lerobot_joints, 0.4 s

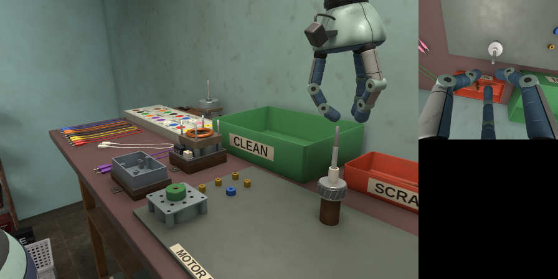R joints 18 27 86 -5 55 -82, 521 -200 192, 4 -13 -99, 41 91 -10, 28, tips 0 -22 147, 19 11 147, -20 11 146. Torso joints 288. Base. Camera 93 -427 300, 55 77 -31, 80 -59 -5
{"j1.pos": 18.3, "j2.pos": 27.5, "j3.pos": 86.2, "j4.pos": -4.8, "j5.pos": 55.4, "j6.pos": -81.6, "grip.pos": 20, "thumb_x.pos": 0.0, "thumb_y.pos": -21.7, "thumb_z.pos": 146.8, "index_x.pos": 19.3, "index_y.pos": 11.0, "index_z.pos": 146.6, "middle_x.pos": -19.5, "middle_y.pos": 11.3, "middle_z.pos": 146.2, "t1.pos": 288.2, "forward.pos": 0.0, "left.pos": 0.0, "turn_left.pos": 0.0}

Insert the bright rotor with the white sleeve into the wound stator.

{"j1.pos": 21.7, "j2.pos": 26.1, "j3.pos": 87.1, "j4.pos": 2.3, "j5.pos": 60.6, "j6.pos": -81.9, "grip.pos": 20, "thumb_x.pos": 0.0, "thumb_y.pos": -21.7, "thumb_z.pos": 146.9, "index_x.pos": 19.4, "index_y.pos": 11.2, "index_z.pos": 146.7, "middle_x.pos": -20.2, "middle_y.pos": 11.8, "middle_z.pos": 146.3, "t1.pos": 288.2, "forward.pos": 0.0, "left.pos": 0.0, "turn_left.pos": 0.0}
